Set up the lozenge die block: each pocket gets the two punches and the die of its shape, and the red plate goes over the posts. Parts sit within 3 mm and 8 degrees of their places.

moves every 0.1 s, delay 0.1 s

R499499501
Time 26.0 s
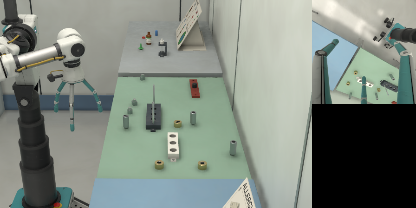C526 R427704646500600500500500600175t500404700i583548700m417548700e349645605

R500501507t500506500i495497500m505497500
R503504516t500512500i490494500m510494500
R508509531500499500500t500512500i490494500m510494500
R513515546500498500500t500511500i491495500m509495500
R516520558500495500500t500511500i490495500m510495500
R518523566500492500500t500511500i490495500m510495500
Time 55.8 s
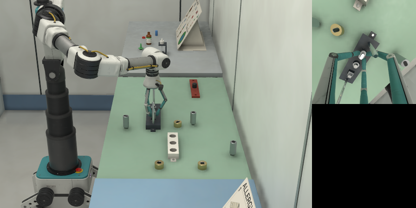C526 R496761761500600500400500501017t500480699i511506698m489506698e431674702

R497501502501501496500
R495503502502501494500
R495504501
R497505501
R499505501
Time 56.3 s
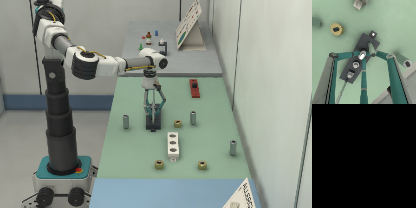C526 R496762761505600502400505502017t500480699i511506698m489506698e428674700

R499506502
R499506501
R499505501
R499498501
hold
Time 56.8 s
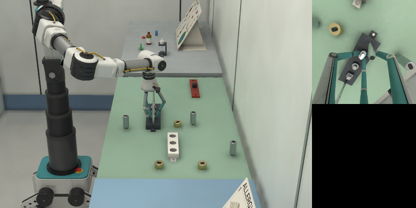C526 R496765761505600502400505502017t500480699i511506698m489506698e428675700

hold
hold
hold
hold
R499496502
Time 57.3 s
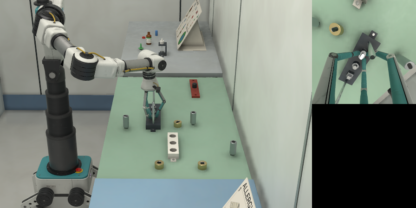C526 R496764761505600502400505502017t500480699i511506698m489506698e428674700

R499494502
R499492502
R499492502
Rt500521492i496487496m506486495
R499496501
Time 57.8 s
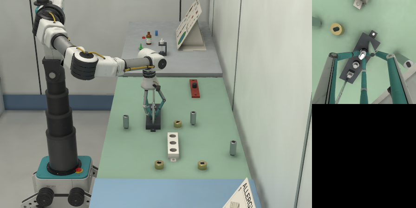C526 R496762762505600502400505502017t500480699i511506698m489506698e428674700

hold
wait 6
R499499500499501501500
R500500500499501502500
R500501500
R500503501499501501500
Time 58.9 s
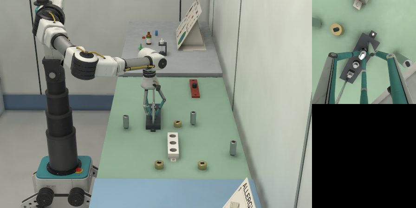C526 R496762761505600502400504503017t500480698i512506698m489506698e429674700

R499504501
R499504501
R499504501
R499504501
R499505501
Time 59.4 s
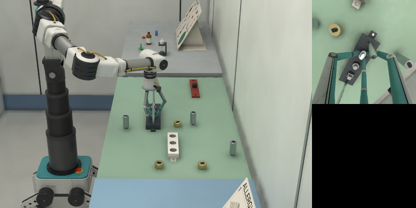C526 R496764761504600501400503504017t500480698i512506698m489506698e430675701

R499505501
hold
hold
hold
Rt500511497i497493498m503493498
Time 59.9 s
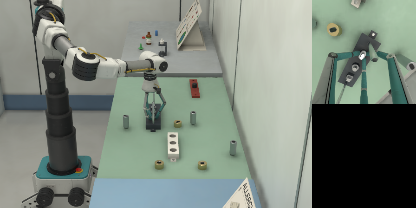C526 R496766761504600501400504504017t500480698i512506698m489506698e430675701

R499497501t500501500i500500501m500500501
R499489501t500499500i501500500m499500500
R499478501t500499500i502501500m498500500
R499461500t500498499i502500499m498500499
R499446498t500500499
R500436494t500494501i508505501m491506501
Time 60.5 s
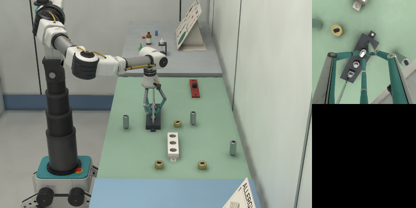C526 R496759761504600501400504504022t500478698i514508698m487507698e429674700

R500431488500499501500t500491501i511507501m488507501
R501434476t500493501i510506501m489506501
R502443463t500498500i506503501
R503465449
R504486438499500501500e473491484
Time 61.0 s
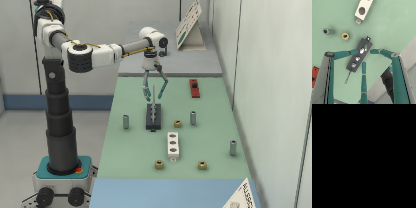C526 R497734752503600501400503503046t500470699i525514699m475514699e426665697

R505506432e473494485
R505517430499499501500
R505522431
R505524431
R504525431499500501500
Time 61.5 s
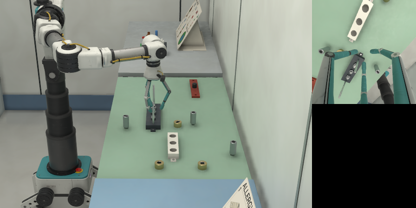C526 R499737725502600501400502502046t500470699i526515699m475514699e416663691

R505525431
R505525431
R505524432499499500500
R504524432
R504524432
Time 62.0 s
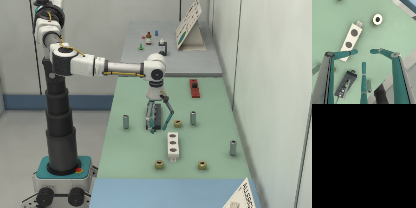C526 R501748697500600501400500502046t500470699i526515699m475514699e412665690

R504524435
R504524440499500500500
R503522449
R502521459
R501518472
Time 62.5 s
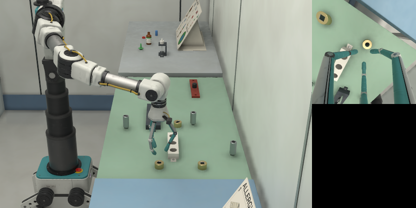C526 R503758672499600501400499501046t500470699i526515699m475514699e416669692

R499515484
R499509493
hold
R499500501
hold
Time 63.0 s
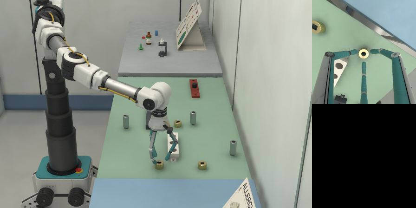C526 R504763666500600500400500501046t500470699i526515699m475514699e420672694

hold
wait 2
R499502502
R499506502
R499511503
R499513502t500502500i498499500m502499500
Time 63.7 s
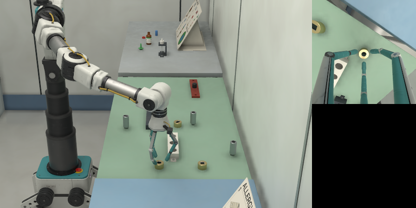C526 R504764666500600500400500501046t500470699i526515699m475514699e420672694

R499512502t500504500i496498500m503498500
R499509501t500504500i496498500
Rt500504500i496498500m503498500
Rt500504500i496498500m503498500
R498499502t500504500i496498500m503498500
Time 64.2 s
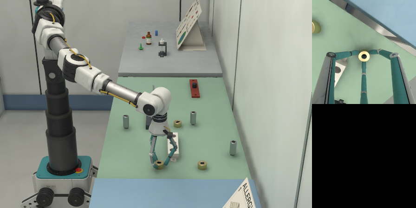C526 R504769666500600500400500501037t500475699i522512699m478512699e421674695

Rt500501500i498499499m501500500
Rt500506498i490495497m508496498
Rt500513496i483490494m516491495
R499494503t500516495i479488493m521488493
R499486504
R501476513m520489493
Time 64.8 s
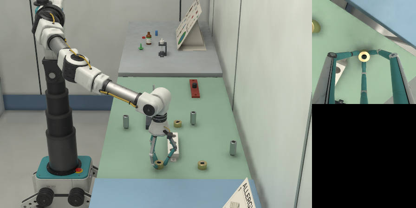C526 R504769667500600500400500501032t500478698i520511699m480511699e421674695

R504468528
R507466545
R509468557e499487498
R510473564
R510477568
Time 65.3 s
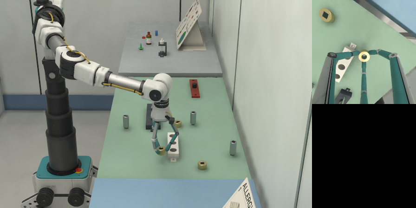C526 R507757683500600500400500501032t500478698i520511699m480511699e418669693

R511479569
R511480570
R511480570
R510480570
R509480570
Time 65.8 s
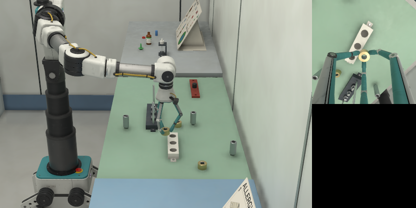C526 R511751708500600500400500501032t500478698i520511699m480511699e422667695

R507480570t500514496i479489492
R506480570
R503480570
R499480570e521495515
R494480570
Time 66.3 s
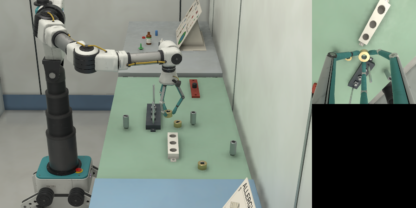C526 R514744735500600500400500501032t500478698i520511699m480511699e431667700

R487480568
R479481566
R470486563
R463495559
R462511550
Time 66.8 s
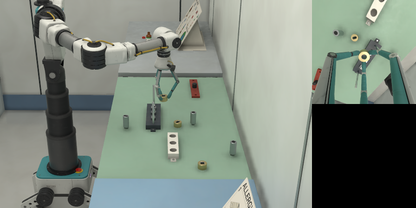C526 R507737764500600500400500501032t500478698i520511699m480511699e439665706

R468527539
R478538526
R487540515
R492535508
R496527504
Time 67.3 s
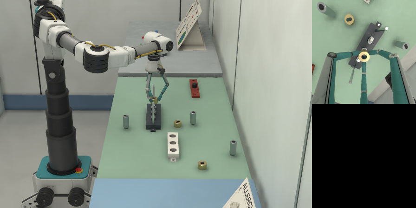C526 R498749774500600500400500501032t500478698i520511699m480511699e440670708

R497517502i479490493m521489492
hold
R499502501
R499500501500500499500
R499499501
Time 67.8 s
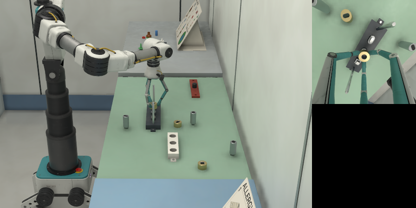C526 R497755775500600500400500501032t500478698i520512699m480511699e439673708

hold
hold
hold
R500499501500500501500
R501501500500500502500
R501503499
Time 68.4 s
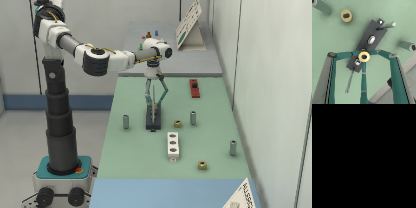C526 R498755775500600500400500501032t500478698i520512699m480511699e439674708

R500504500
R499505500500500501500
R499505501
R499505501
R500504501
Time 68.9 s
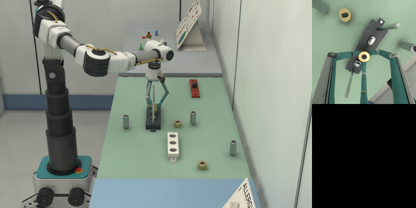C526 R498758774498600500400498501032t500478698i520512699m480511699e440675709

R499504501
R499504501
R499504501
hold
hold
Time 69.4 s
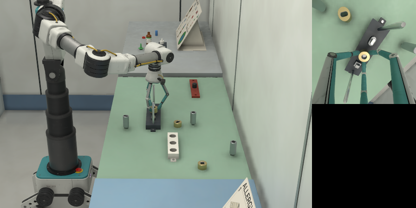C526 R498760774498600500400498501032t500478698i519512699m480511699e440676709

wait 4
R499499500t500513497i479489493m522490492
hold
hold
Rt500506498i489494497m511494496
R499497501t500500499i499500500m500499500
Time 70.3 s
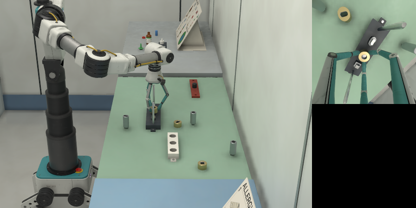C526 R498760774498600500400498501032t500478699i520512699m480512699e440676709

R499489501t500499500i501501500m499500500
R501480501499501500500
R512474500499504500500t500499500e505488502
R525476499500509499500i501500500m500501500e511489508
R534485497500515499500t500495500i504502500m496502500
